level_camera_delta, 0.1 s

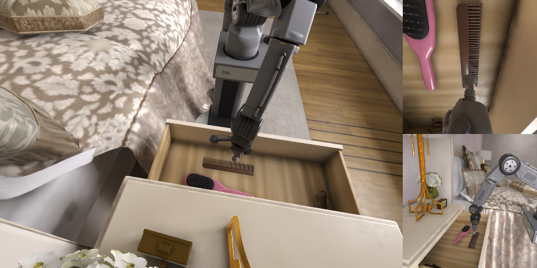R 159 632 363, 0 100 0, -7 0 100, 40. Camera 1357, 4 80 60, 100 -5 0

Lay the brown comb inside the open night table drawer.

R501453503500500500500
